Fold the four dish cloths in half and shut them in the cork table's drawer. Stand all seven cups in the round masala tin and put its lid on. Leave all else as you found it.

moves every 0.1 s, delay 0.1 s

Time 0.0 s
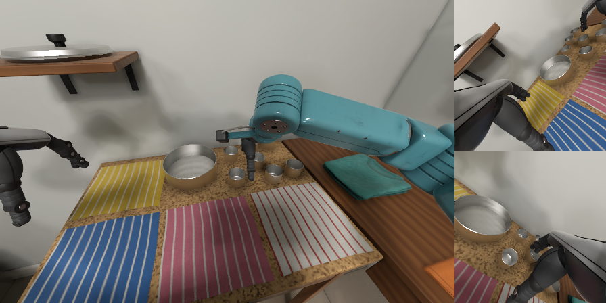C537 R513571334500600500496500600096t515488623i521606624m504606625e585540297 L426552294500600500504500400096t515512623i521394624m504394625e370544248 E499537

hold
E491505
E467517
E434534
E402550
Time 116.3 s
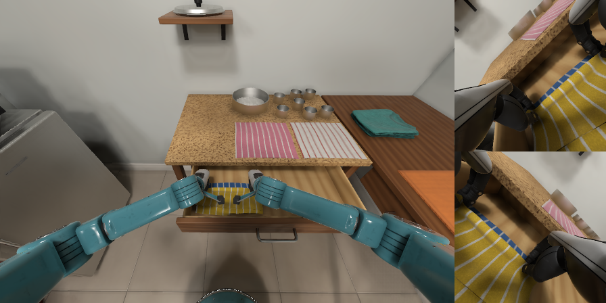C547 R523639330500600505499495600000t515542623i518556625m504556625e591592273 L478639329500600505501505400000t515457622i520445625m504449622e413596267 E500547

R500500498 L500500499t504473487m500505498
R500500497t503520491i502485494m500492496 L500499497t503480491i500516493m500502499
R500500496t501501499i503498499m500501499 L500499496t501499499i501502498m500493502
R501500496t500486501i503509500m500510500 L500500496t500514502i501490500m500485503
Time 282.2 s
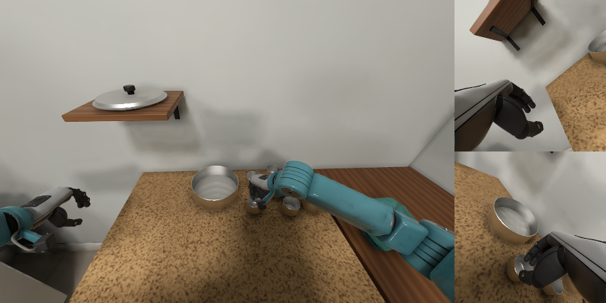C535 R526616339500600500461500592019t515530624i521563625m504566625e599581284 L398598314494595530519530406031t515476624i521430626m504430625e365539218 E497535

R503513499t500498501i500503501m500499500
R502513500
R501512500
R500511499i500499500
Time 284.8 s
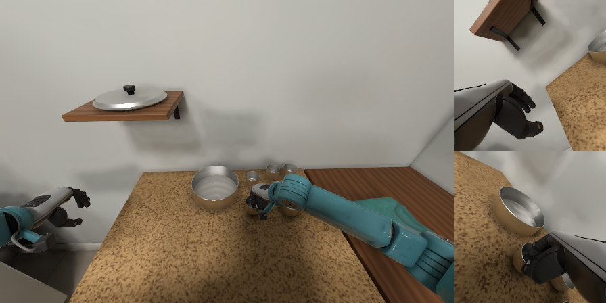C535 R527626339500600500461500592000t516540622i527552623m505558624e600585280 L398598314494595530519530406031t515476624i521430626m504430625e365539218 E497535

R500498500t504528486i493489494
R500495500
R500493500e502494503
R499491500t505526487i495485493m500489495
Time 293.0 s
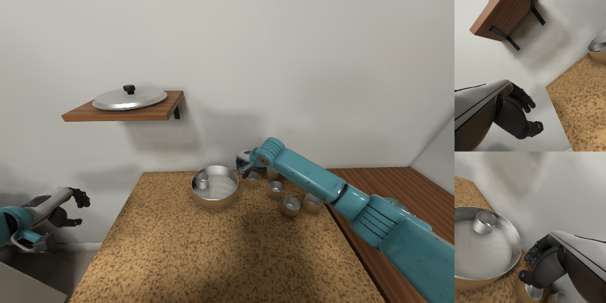C535 R515612371495599509466490593020t515530624i521565625m504565625e579577295 L398598314494595530519530406031t515476624i521430626m504430625e365539218 E497535

R523507501
R519511501
R515514501
R512513501
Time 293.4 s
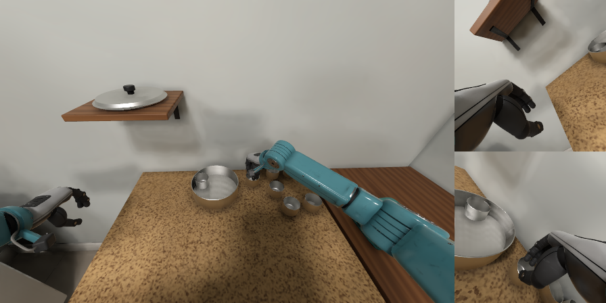C535 R525616372497600509469490595020t515530624i521565625m504565625e585577293 L398598314494595530519530406031t515476624i521430626m504430625e365539218 E497535

R506509500
hold
hold
hold
R501508500
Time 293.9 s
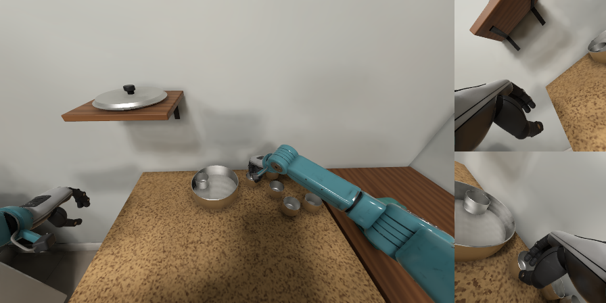C535 R527619372497600509469490595020t515530624i521565625m504565625e587579292 L398598314494595530519530406031t515476624i521430626m504430625e365539218 E497535

R502515500
R503519500
R502518500
R501512500
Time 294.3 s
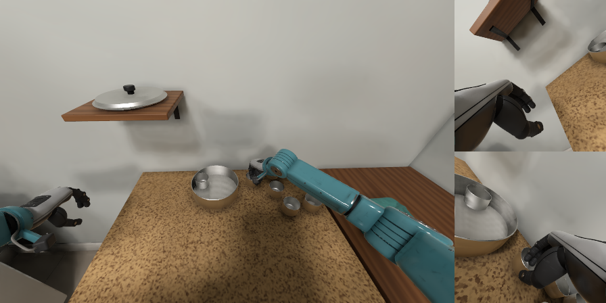C535 R528624372497600509469490595020t515530624i521565625m504565625e586581291 L398598314494595530519530406031t515476624i521430626m504430625e365539218 E497535

hold
hold
Rt500501500i500497500m500498500
Rt500504500i500495500m500496500
Ri500495500m500496500
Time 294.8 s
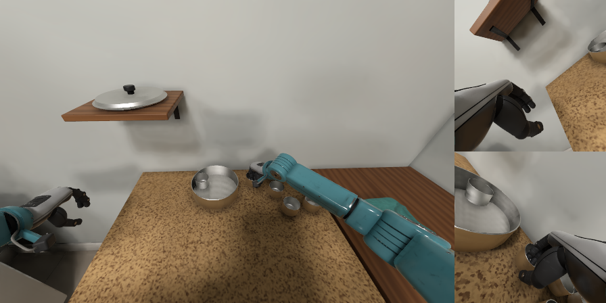C535 R528627372497600509469490595019t515530624i521564626m504564625e586582290 L398598314494595530519530406031t515476624i521430626m504430625e365539218 E497535

Ri500494500m500496501
Rt500503501i500494500m500496501
Ri500494500m500495500
Rt500503500i500494499m500494499
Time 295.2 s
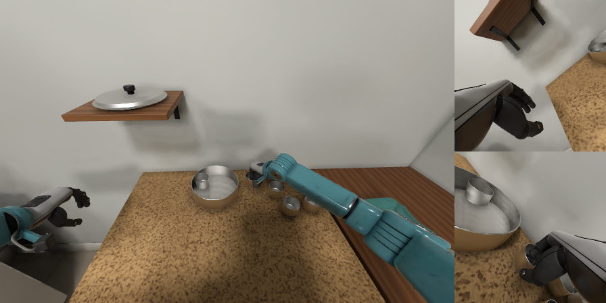C535 R528627372497600509469490595009t515534624i521557626m504559626e586582290 L398598314494595530519530406031t515476624i521430626m504430625e365539218 E497535

Rt500506500i500494500m500494500
Rm500495500
Rt500502499i500498499m500500499
Rt500507497i499495497m500499498
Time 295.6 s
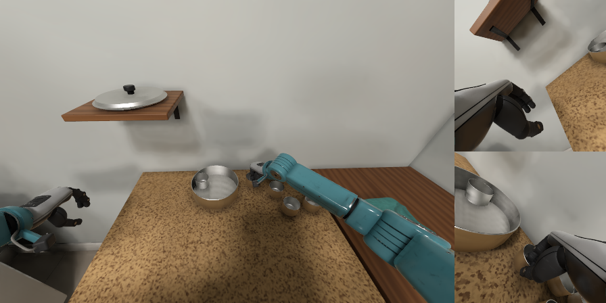C535 R528627372497600509469490595002t515536625i521553626m504554626e586582290 L398598314494595530519530406031t515476624i521430626m504430625e365539218 E497535

Rt501513495i499493496m500498498
Rt502515495i499495497m500496498
Ri500497498
Rt502511497i500500499m500497499
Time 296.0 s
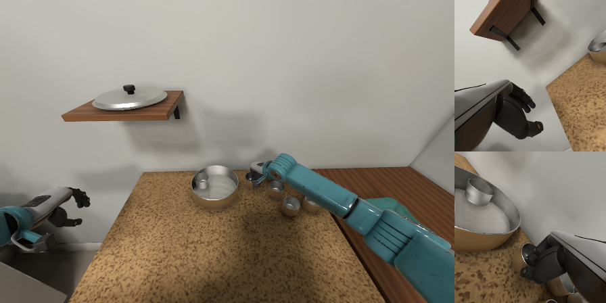C535 R528627372497600509469490595001t515535625i520549625m504554625e586582290 L398598314494595530519530406031t515476624i521430626m504430625e365539218 E497535

Ri500500499
Ri500500499m500498499
Ri500499499
hold
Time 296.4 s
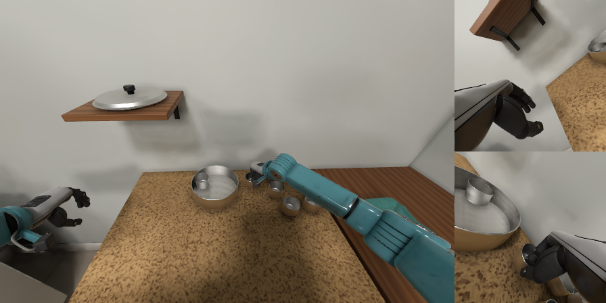C535 R528627372497600509469490595001t515536625i520550625m504554625e586582290 L398598314494595530519530406031t515476624i521430626m504430625e365539218 E497535

hold
R500493500
R500485500
R500481501
R498480500
